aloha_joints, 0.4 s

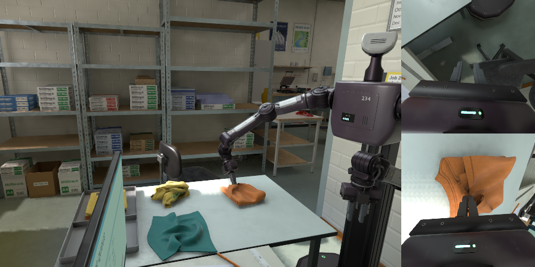R joints 62 49 -106 36 -53 55 89, 481 -422 33, 4 62 -79, 5 79 62, 3. L joints -3 0 -1 118 1 -115 47, 415 222 163, 0 0 -100, -73 68 0, 26. Torso joints 786. Base. Camera 1277 681 662, -45 -86 -24, -89 46 2
[-0.044, 0.005, -0.010, 2.060, 0.014, -2.009, 0.816, 0.24, 1.089, 0.857, -1.855, 0.632, -0.916, 0.960, 1.549, 0.03, 0.786, 0.000, 0.000, 0.000]

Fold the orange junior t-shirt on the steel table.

[-0.044, 0.005, -0.010, 2.059, 0.014, -2.009, 0.816, 0.24, 1.089, 0.866, -1.847, 0.646, -0.920, 0.951, 1.548, 0.04, 0.786, 0.000, 0.000, 0.000]
